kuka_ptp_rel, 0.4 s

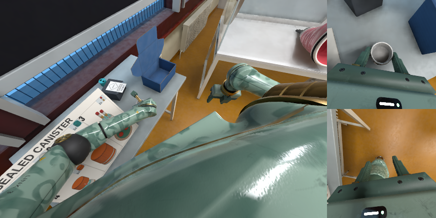R joints -46 53 31 138 82 -106 -87, 225 -431 997, 14 -10 -99, -60 -80 0, 60. L joints 53 -7 -97 67 34 -88 121, 471 -94 895, 67 0 -74, 2 -100 1, 60. Torso joints 458. Base. Camera 88 -34 1478, 42 -25 -87, -50 -86 0

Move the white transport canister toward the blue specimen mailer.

L: PTP_REL {A1 -0.13, A2 -0.11, A3 -0.02, A4 -0.46, A5 -0.27, A6 0.43, A7 -0.17}
L: GRIP(50.2)
